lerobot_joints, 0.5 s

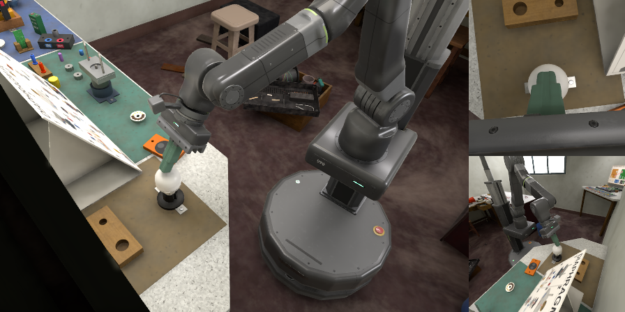R joints 22 34 79 8 38 -16, 619 -272 127, 49 -10 -86, -19 -98 1, 0. Torso joints 352. Camera 936 111 705, -56 -37 -74, -61 79 7
{"j1.pos": 21.8, "j2.pos": 34.0, "j3.pos": 78.7, "j4.pos": 8.4, "j5.pos": 37.8, "j6.pos": -16.4, "grip.pos": 0, "t1.pos": 352.3}

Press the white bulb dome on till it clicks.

{"j1.pos": 21.9, "j2.pos": 35.4, "j3.pos": 79.7, "j4.pos": 9.0, "j5.pos": 35.4, "j6.pos": -17.1, "grip.pos": 0, "t1.pos": 351.9}
